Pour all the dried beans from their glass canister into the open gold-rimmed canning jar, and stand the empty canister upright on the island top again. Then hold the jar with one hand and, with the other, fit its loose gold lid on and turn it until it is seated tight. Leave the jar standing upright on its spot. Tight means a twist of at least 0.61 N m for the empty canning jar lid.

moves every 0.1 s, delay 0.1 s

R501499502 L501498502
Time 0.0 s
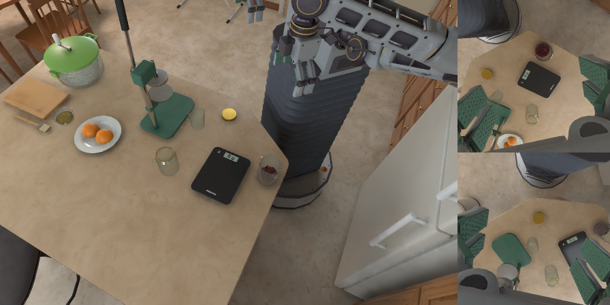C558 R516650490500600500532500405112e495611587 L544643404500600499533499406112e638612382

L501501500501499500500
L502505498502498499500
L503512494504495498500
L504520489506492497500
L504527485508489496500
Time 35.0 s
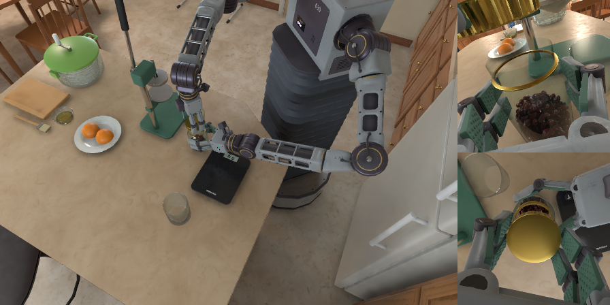C558 R468720426501600500547500412065e498652523 L469742429411524539540500592078e612699376

hold
hold
L502497502
R502498503
R502498503
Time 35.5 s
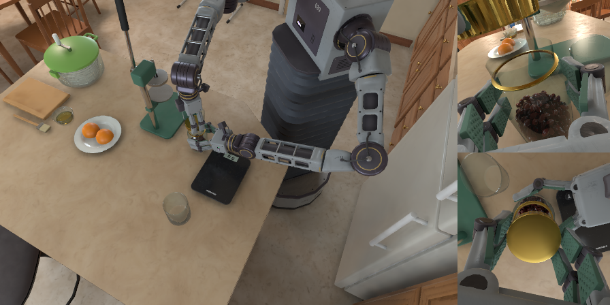C558 R468720426501600500547500412065e498652523 L470742429411524539540500592078e612699376

hold
hold
R502499502
R503501503
R502503504500500501500
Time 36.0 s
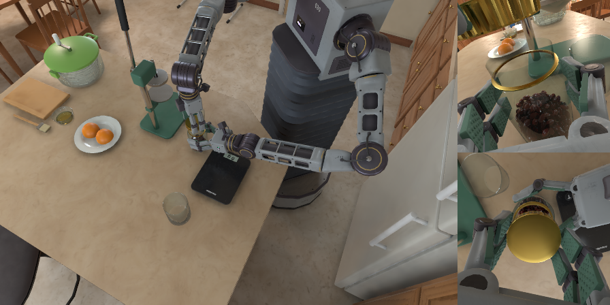C558 R468720426501600500547500412065e498652523 L469743429411524539540500592078e612699376

R502503504
R502503504
R502503503
R503504503
R503504503
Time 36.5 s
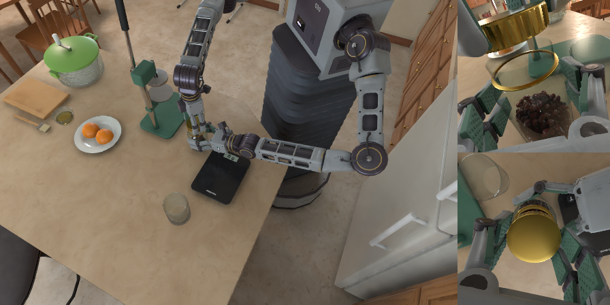C558 R468723427500600500547500412065e497652524 L469742429411524539540500592078e612699376

R502504503
R501503503
R501503502
R501503502
R501504502
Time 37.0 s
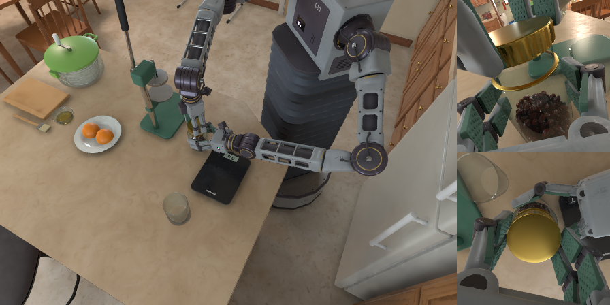C558 R469726427500600500547500412065e497654525 L469742429411524539540500592078e612699376

R501504502
R501504502
R501503502
R501504502
R501504502
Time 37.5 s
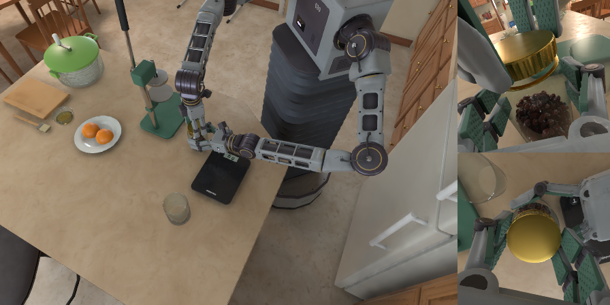C558 R469729427500600500547500412065e497655524 L469742429411524539540500592078e612699376

R501503502
R501498502500500500500 L501497502
hold
hold
hold
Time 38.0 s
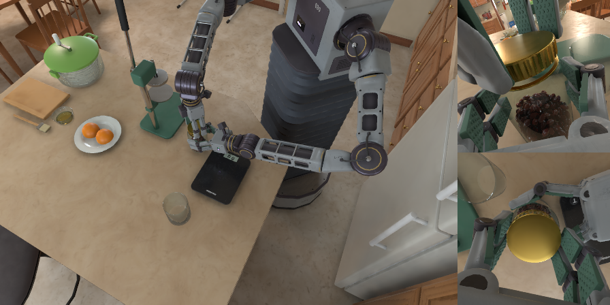C558 R469729427500600500547500412065e497656524 L469743429411524539540500592078e612699376

hold
hold
R501499503500514501500
R501500503500528501500
R501499502501536501500
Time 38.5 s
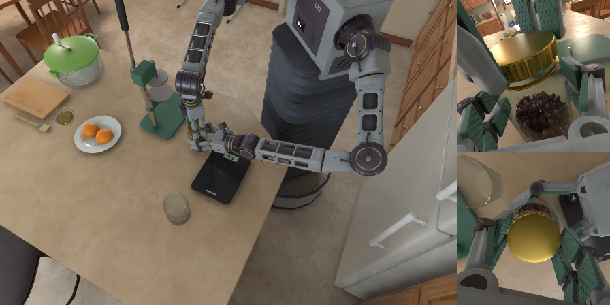C558 R469729427500600500535500406065e497656524 L470743429411524539540500592078e612699376

R501499502501541501500
R501499502501542501500
R501500502501541500500 L502497502
R501500503501542500500
R501499503501543501500
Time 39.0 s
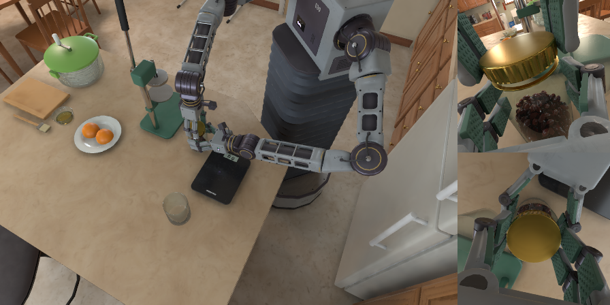C558 R469730427501600501461501408065e497655524 L470743429411524539540499592078e612699376

R501499502501542501500
R501500502501542501500
R501500502501542500500
R500499502501542500500
R501499503501542500500
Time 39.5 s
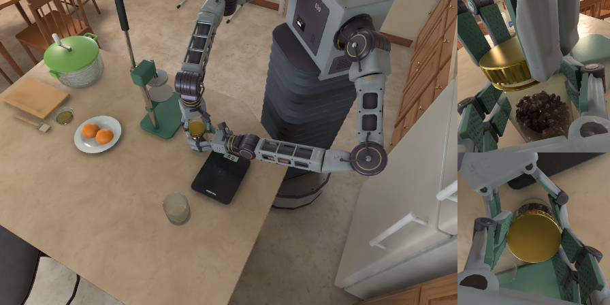C558 R469730428501600501407501463065e497655523 L470743429411524539540499592078e612699376

R501499503501542501500
R501500502501542500500
R501500502501542500500
R501500502501541500500e505500494
R501500502501541500500e506496493
